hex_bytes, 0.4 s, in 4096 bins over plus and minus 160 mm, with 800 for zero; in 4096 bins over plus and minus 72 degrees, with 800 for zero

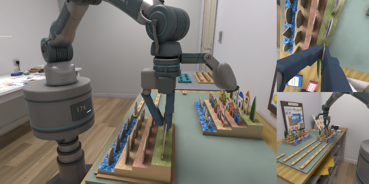R 65 217 412, -1 100 0, 98 1 -20, 2. Base. Camera 335, -1 29 96, 100 3 0

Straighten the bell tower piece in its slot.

7F97E5806800800800FFF800800800
